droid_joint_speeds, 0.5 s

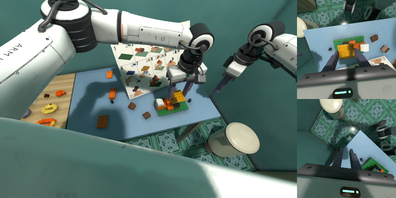R joints 73 39 -70 81 -104 97 -18, 540 -255 88, 0 0 -100, -83 56 0, 26. L joints 94 1 -100 78 -84 81 -77, 451 -55 96, 0 0 -100, -45 89 0, 63. Torso joints 317. Head 12 57. Camera 139 15 512, 53 11 -84, 21 -98 0

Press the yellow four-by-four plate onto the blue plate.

[0.00, 0.00, 0.00, 0.00, 0.00, 0.00, 0.00, 0.80, -0.03, 0.00, -0.02, 0.00, -0.03, -0.03, 0.00, 0.59, 0.000, 0.00, 0.00]
